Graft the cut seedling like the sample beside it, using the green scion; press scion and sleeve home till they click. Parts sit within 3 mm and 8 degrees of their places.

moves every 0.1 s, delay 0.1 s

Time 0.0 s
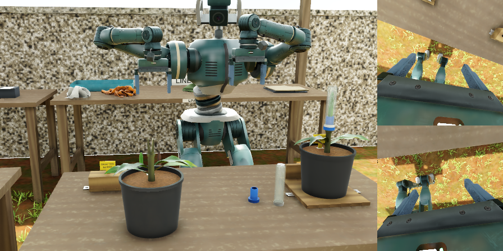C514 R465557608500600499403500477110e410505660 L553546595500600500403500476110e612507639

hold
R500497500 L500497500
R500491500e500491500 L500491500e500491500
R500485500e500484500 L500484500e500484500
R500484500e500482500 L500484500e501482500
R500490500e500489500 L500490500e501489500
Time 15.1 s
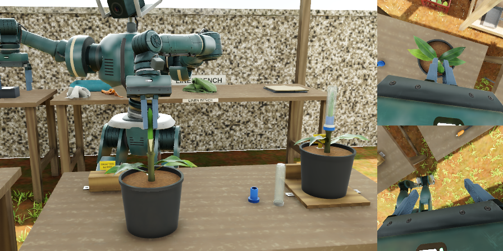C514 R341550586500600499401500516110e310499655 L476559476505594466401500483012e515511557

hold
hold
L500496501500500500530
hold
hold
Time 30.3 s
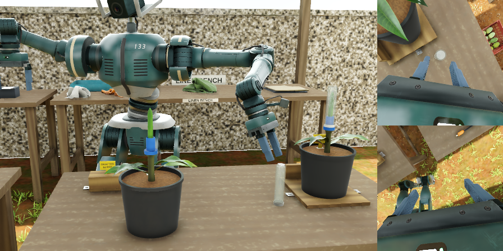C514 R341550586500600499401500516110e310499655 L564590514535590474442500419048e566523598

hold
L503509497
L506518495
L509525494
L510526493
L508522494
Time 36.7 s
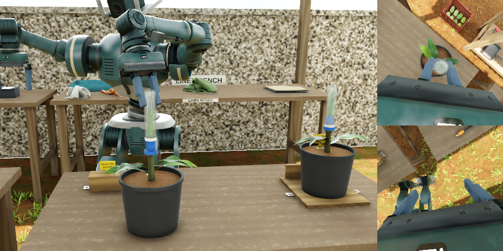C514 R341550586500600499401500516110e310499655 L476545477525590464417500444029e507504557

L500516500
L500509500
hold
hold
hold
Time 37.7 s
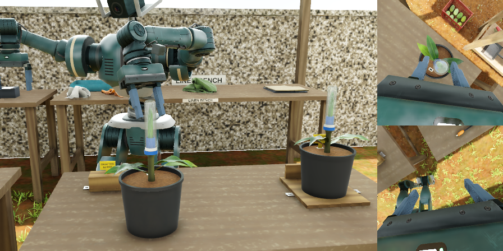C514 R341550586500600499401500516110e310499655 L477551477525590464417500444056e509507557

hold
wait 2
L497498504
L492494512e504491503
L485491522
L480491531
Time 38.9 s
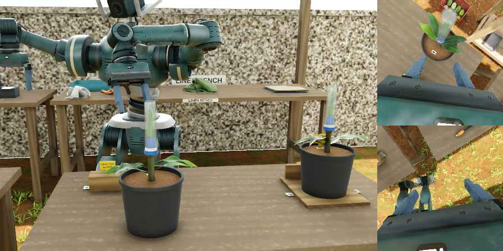C514 R341550586500600499401500516110e310498655 L463553498522589461413500450066e515503559

L477533538500509500500
L477533537500509500500
L477533538500509500500
L476533539500509500500
L476533538500509500500
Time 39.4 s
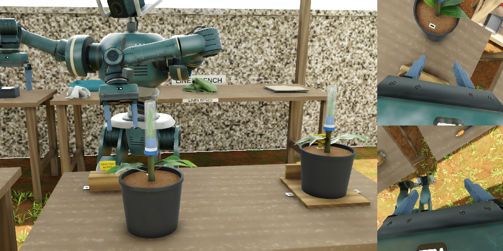C514 R341550586500600499401500516110e310498655 L451571517516589457406500465066e514508557

L476533537500508500500
L477533538500508500500
L477532538500509500500
L478530536500509500500
L482525529500507500500
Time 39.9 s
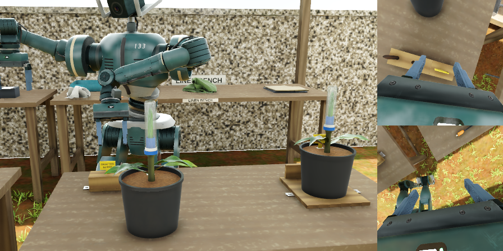C514 R341550586500600499401500516110e310498655 L438588537509588454402500480066e504516554

L487518521500505500500
L492511512
hold
L500501501
hold
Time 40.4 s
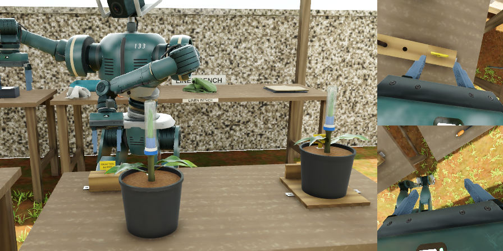C514 R341550586500600499401500516110e310498655 L432596547506588453401500488066e496522554

hold
L501508495
L502516491
L503522488
L503523487
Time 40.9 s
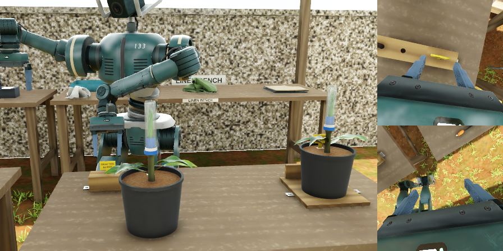C514 R341550586500600499401500516110e310498655 L433601545506588454401500487066e497523553

L502520489
L501515493
L500507497
L500502499
hold
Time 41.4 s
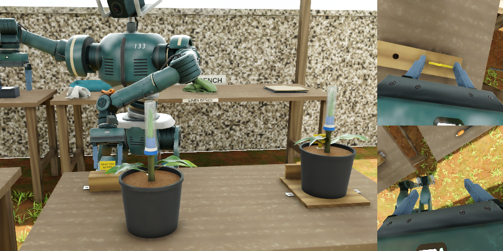C514 R341550586500600499401500516110e310498655 L433608541506588454401500487066e497528554

hold
L500500500500500500481
hold
hold
hold
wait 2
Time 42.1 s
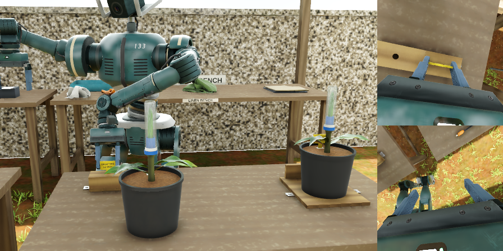C514 R341550586500600499401500516110e310498655 L434608540506588454401500487049e497528554

L500494500500500500497
L500485500e500487499
L500473499
L501464499
L505458494
L511459486500499500500
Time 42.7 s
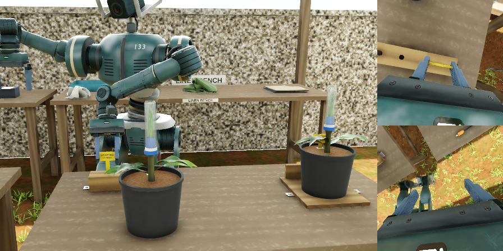C514 R341550586500600499401500516110e310499655 L434598540506588453401500488049e499521554

L519464476
L526473468
L531479462
L533481460
L532482461499499500500
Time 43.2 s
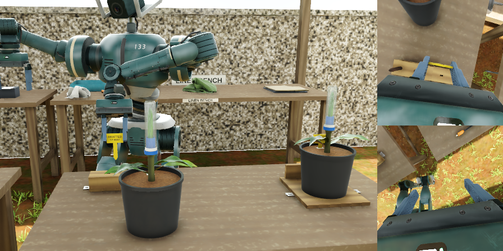C514 R341550586500600499401500516110e310499655 L444581527506588454401500487049e513511556

L532482461
L533482459
L533483459
L532487461500499499500
L531492462
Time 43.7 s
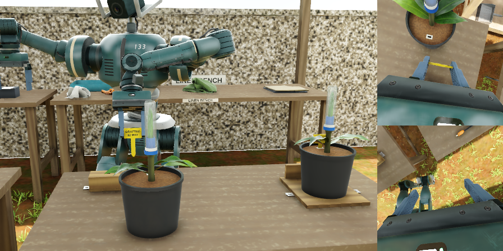C514 R341550586500600499401500516110e310499655 L462572506506588453401499486049e526509561

L526498468
L518505479499500500500
L510506488
hold
hold
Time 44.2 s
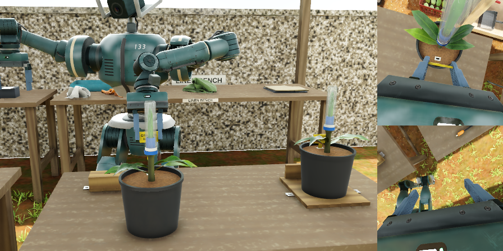C514 R341550586500600499401500516110e310499655 L473571492507588453401500485049e529511562

hold
L500500500
L501503497
L502508491499500500500
L502512490
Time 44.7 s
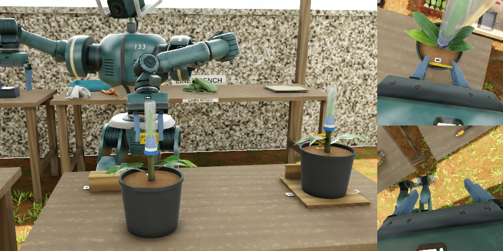C514 R341550586500600499401500516110e310499655 L474572491507588453401500485049e529512562

L501513493499500500500
L501512497
L500512499
L500511500
L500512500e500501500
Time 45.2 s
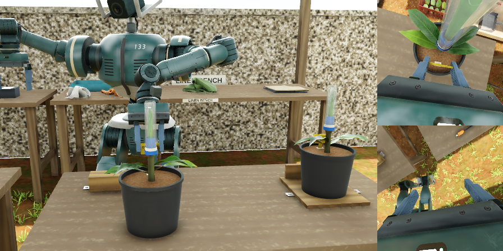C514 R341550586500600499401500516110e310499655 L474579489507587452401500485049e528515561

L500514501
L500516500
L500518500
L500516500
L500512501
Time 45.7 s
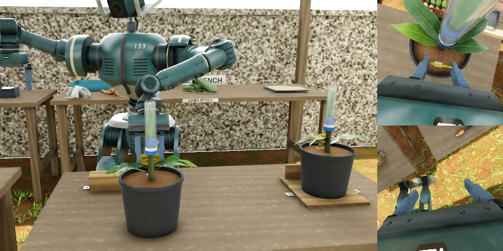C514 R341550586500600499401500516110e310498655 L474587489507587452401500485049e527517560

hold
hold
hold
L500501500500500501517
hold
hold
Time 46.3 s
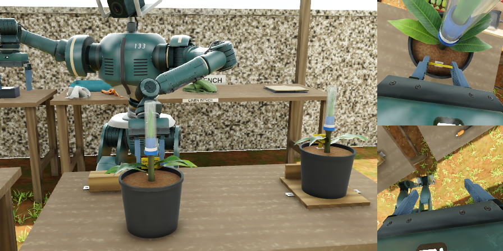C514 R341550586500600499401500516110e310498655 L474588489507587451401500485055e527519560

hold
L499496504
L498488510
L497478518
L496471526
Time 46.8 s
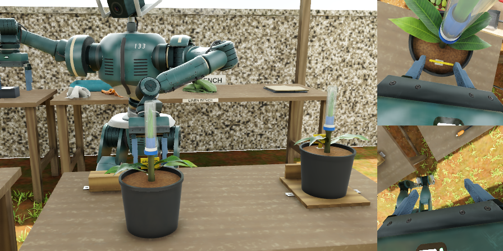C514 R341550586500600499401500516110e310498655 L474587491507587451401499485066e528518560

L496469533
L495469537
L495474533
L496482525
L498490515
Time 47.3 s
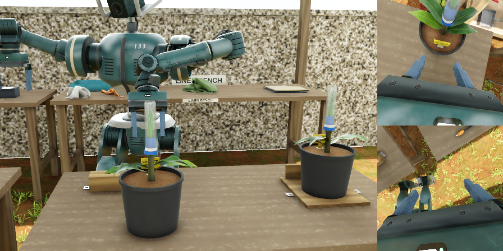C514 R341550586500600499401500516110e310498655 L471571507506587451401499485066e535510565

hold
hold
hold
hold
hold
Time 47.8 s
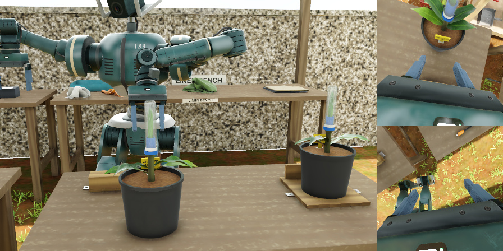C514 R341550586500600499401500516110e310498655 L471569511507587451401499485066e536508566

hold
hold
hold
hold
hold
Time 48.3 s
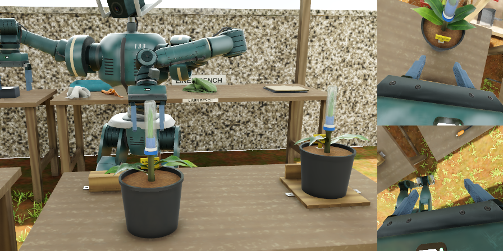C514 R341550586500600499401500516110e310498655 L471569511507587451401499485066e536508566

hold
hold
hold
hold
hold
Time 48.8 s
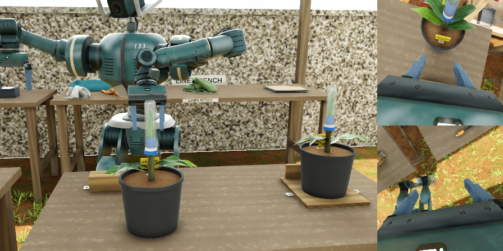C514 R341550586500600499401500516110e310498655 L471569511507587451401499485066e536508566

hold
hold
hold
hold
hold
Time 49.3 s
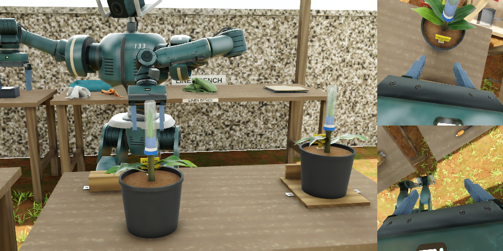C514 R341550586500600499401500516110e310498655 L471569511507587451401499485066e536508566

done
